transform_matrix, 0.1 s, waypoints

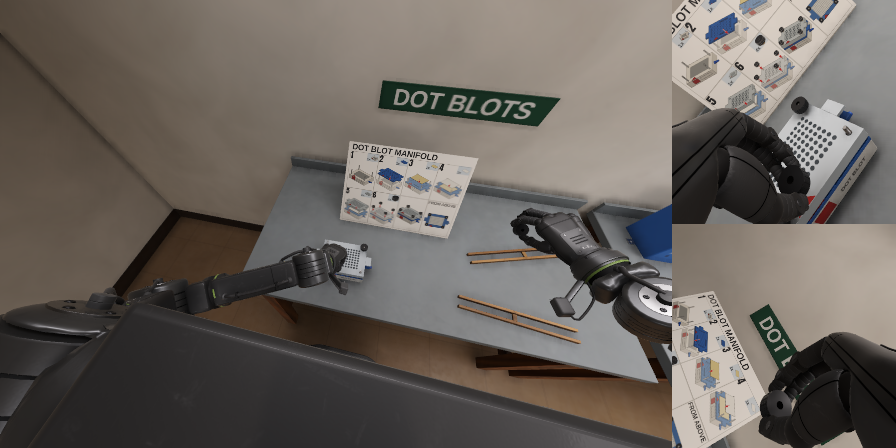R 446 -304 357, 62 7 -78, 64 52 56, 17, tips 12 22 105, 20 53 105, 5 52 106, -9 36 47, -18 35 43. L 380 70 123, 0 0 -100, -96 27 0, 17, tips 12 -22 104, 20 -52 105, 5 -50 105, -9 -36 47, -18 -35 43. Base. Camera 121 14 748, 54 12 -83, 22 -98 0
right matrix: -0.444 0.644 0.623 0.446 0.851 0.520 0.069 -0.304 -0.279 0.561 -0.779 0.357; gripper: 0.017; thumb: 0.012 0.022 0.105; index: 0.020 0.053 0.105; middle: 0.005 0.052 0.106; ring: -0.009 0.036 0.047; little: -0.018 0.035 0.043
left matrix: -0.265 -0.964 -0.003 0.380 -0.964 0.265 -0.002 0.070 0.003 0.002 -1.000 0.123; gripper: 0.017; thumb: 0.012 -0.022 0.104; index: 0.020 -0.052 0.105; middle: 0.005 -0.050 0.105; ring: -0.009 -0.036 0.047; little: -0.018 -0.035 0.043
base: 0.000 0.000 0.000

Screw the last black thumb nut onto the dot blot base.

right matrix: -0.581 0.604 0.546 0.440 0.747 0.661 0.064 -0.266 -0.322 0.445 -0.836 0.326; gripper: 0.003; thumb: 0.014 0.035 0.102; index: 0.019 0.046 0.104; middle: 0.005 0.046 0.103; little: -0.018 0.034 0.044
left matrix: -0.265 -0.964 -0.001 0.394 -0.964 0.265 -0.002 0.079 0.002 0.001 -1.000 0.121; gripper: 0.002; thumb: 0.013 -0.030 0.102; index: 0.019 -0.046 0.103; middle: 0.005 -0.048 0.104
base: 0.000 0.000 0.001
